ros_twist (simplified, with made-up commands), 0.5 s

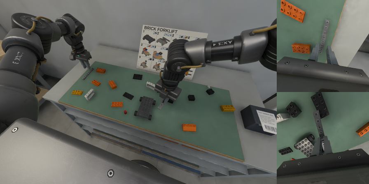R 477 6 87, 0 0 -100, -31 -95 0, 9. L 596 577 71, 0 0 -100, 1 100 0, 24. Base. Head 19 52. Camera 122 25 583, 59 20 -78, 33 -94 0

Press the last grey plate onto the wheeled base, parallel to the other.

right_twist: {linear: {x: -0.015, y: 0.107, z: -0.015}, angular: {x: 0.00, y: 0.00, z: 0.58}}
right_gripper: {position: 0.000}
left_twist: {linear: {x: 0.000, y: 0.000, z: 0.000}, angular: {x: 0.00, y: 0.00, z: 0.00}}
left_gripper: {position: 0.024}
cmd_vel: {linear: {x: 0.000, y: 0.000}, angular: {z: 0.000}}
head: {pan: 0.00, tilt: 0.00}
